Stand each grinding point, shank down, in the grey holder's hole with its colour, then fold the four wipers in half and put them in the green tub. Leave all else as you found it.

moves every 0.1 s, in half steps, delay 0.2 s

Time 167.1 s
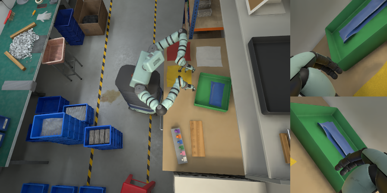C566 R550866422501600500600499491051t513507605i518571605m503572605e483818363 L554866468500600500400500509051t513493605i518429606m503429606e538819546

B461532500
B467527500
L502500494 B476520500
B488510500
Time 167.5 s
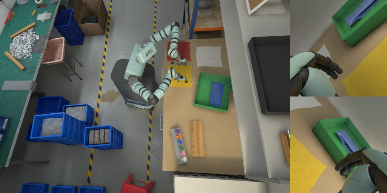C566 R536866441501600499600499491051t513507605i518571606m503572605e470818381 L541866487500600500400500509051t513493605i518429606m503429606e526820563

hold
hold
hold
hold
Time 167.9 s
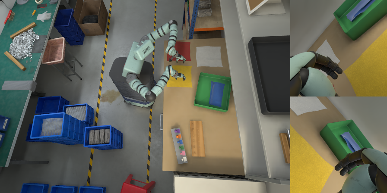C566 R535867444500600500600500491051t513507605i518571606m503572605e468819384 L539867489500600500400500509051t513493605i518429606m503429606e524820566

hold
hold
hold
hold
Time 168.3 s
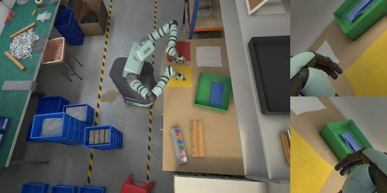C566 R534866444501600500600499491051t513507605i518571606m503572605e468818384 L539866490500600500400500509051t513493605i518429606m503429606e523820567

hold
Rt500499500 Lt500501500
R496500502t500500499 L496500502t500500499
R498506502t500502500i500499500m500498500 L498506502t500499500i500502500m500501500
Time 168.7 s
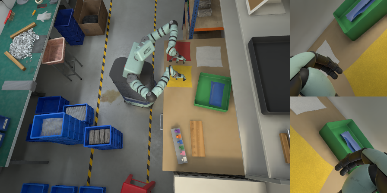C566 R535867444501600500600499491052t513507605i518571606m503572605e468818384 L539866490500600500400500509051t513493605i518429606m503429606e524820567

R500516502t500503500i500497500 L498516500t500497500m500502500
R500524502t500512499i499492499m500495499 L498524500t501488499i499508499m500505499
R498530500t500501500i500499500m500499500 L498528502t500499500i499500500m500501500
R498532502t500510499i500494500m500495500 L498532502t500490499i500507499m500505499
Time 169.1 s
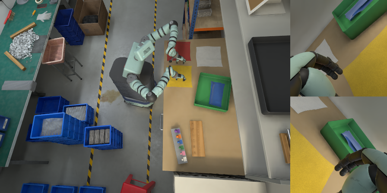C566 R535870444500600500600500491044t513512605i518567605m503569605e469820384 L539870490500600500400500509045t513489605i518432605m503431605e524822567

R498534502t500499500i500499500m500498500 L498534502t499501500i500501500m500502500
R498534502t500504500i500497500 L498534502t500495500i500504500
R498534502t500497500i500501500m500499500 L498534502t500503500i500499500m500501500
R498534502 L498534502t500502500
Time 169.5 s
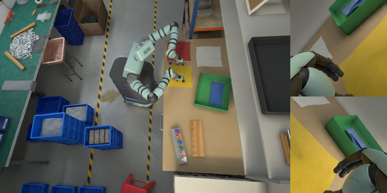C566 R535879444500600500600500491036t513516604i518564605m503566605e471824384 L539878490500600500400500509036t513484604i517436605m504434605e526826566

R498534500 L498534500
R498532500 L498534500
R498530500 L498530500
R498526502 L498526502
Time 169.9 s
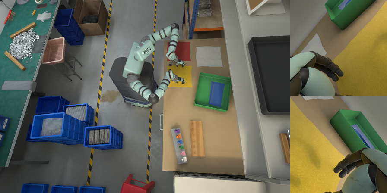C566 R535887444501600500600499491039t513514604i518565605m503565605e473828383 L539887490500600500400500509038t513486604i517435605m504435605e528831565

R498518502 L498518502
R498508500 L498510500
R496502500
hold
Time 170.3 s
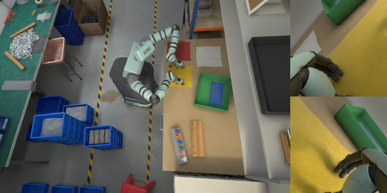C566 R535892444501600500600499491039t513514604i518565605m503565605e474831383 L539892490500600500400500509038t513486604i517435605m504435605e529834565

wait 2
R500498502 L498498502
R498500502 L498500502
R498502500
R498502500 L498500500
